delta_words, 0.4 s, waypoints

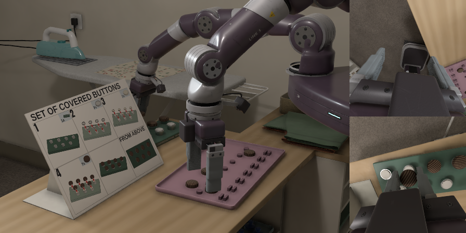R -129 621 1845, -20 97 14, 59 0 81, 37. L 57 464 986, 0 100 0, -32 0 95, 94. Base. Camera 1503, 0 33 94, 100 0 0

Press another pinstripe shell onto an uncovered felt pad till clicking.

R left 2 down 13 away 1 tipaway 0 close 10 L right 0 tipaway 0 B500500500
